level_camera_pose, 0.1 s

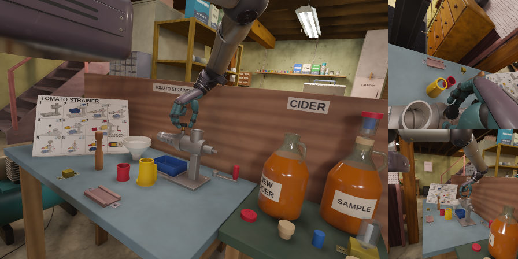R -22 145 747, 0 100 1, -91 0 -41, 31, tips 15 23 124, 24 70 125, 7 69 125, -10 40 66, -21 39 60. Camera 1110, 2 21 98, 100 -9 0
R494536437500600501409500459031t500500500i500500500m500500500r500500500l500500500

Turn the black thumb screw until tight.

R494536437500600499452499412031t500499500
